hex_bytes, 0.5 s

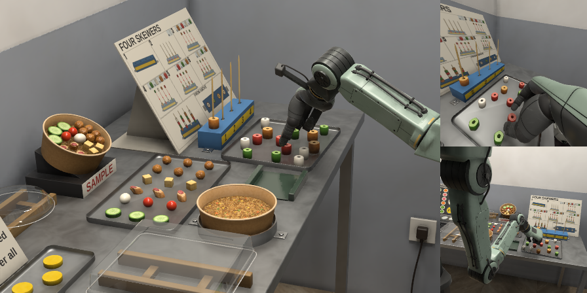R 139 617 1575, -41 91 10, 25 0 97, 16, tips 20 32 148, 20 81 150, 8 52 89, -14 48 79. Base. Camera 672, -1 38 93, 100 2 0

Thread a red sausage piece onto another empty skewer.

7BC840841800800800DD2800800800800800800800800800800800800800800800
